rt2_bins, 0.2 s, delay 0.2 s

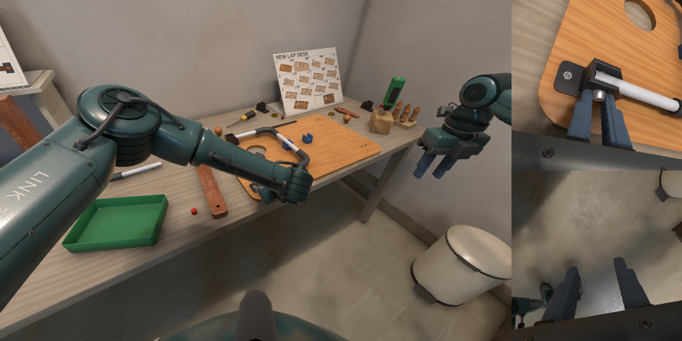R 507 -449 117, 0 -1 -100, -2 -100 1, 40. L 548 -41 37, 71 18 -68, 47 -84 27, 12. Base. Head 0 40. Camera 114 0 456, 77 0 -64, 0 -100 0

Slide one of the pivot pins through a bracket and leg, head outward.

0 128 128 128 128 128 128 163 128 128 128 128 128 128 197 128 128 128 128 128
